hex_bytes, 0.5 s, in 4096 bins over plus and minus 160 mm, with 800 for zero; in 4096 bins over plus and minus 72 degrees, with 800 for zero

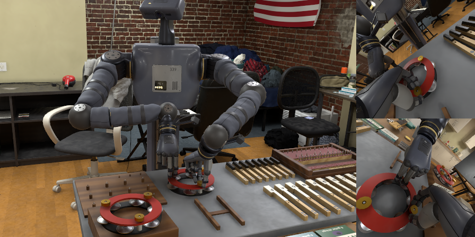R -7 537 1206, 0 100 -1, 7 -1 -100, 24, tips 14 26 124, 23 65 125, 6 67 125, -10 43 56, -22 42 51. L 92 537 1140, 0 100 0, 42 0 -91, 25, tips 16 -26 124, 24 -65 125, 7 -67 125, -10 -43 55, -22 -42 51. Base. Camera 584, 1 27 96, 100 -3 0

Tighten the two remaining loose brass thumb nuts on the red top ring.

8027FB7FD8047FD36FB5A80C7F580080081E8018008118018037E78617FC7F583F7FE8057FF803803377B687FA80C8017FE7EB80180080080080281884B7FD80E82A800800800
